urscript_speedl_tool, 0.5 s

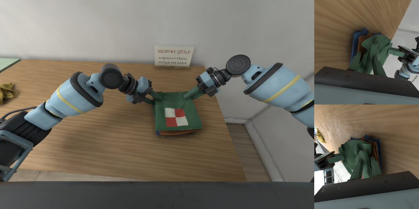R 147 365 329, -70 71 -9, 70 71 9, 24. L -5 363 308, 71 70 8, 70 -71 8, 33. Base. Head 0 52. Camera 1226, 0 79 62, 100 0 0

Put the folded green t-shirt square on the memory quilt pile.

speedl(in_tool([-0.001, 0.017, -0.034, 0.00, 0.00, 0.00]), a=5) # right
rq_move(193) # right
speedl(in_tool([0.000, -0.018, -0.034, 0.00, 0.00, 0.00]), a=5) # left
rq_move(177) # left
set_base([0.000, 0.000, 0.000])
set_head([0.00, 0.00])
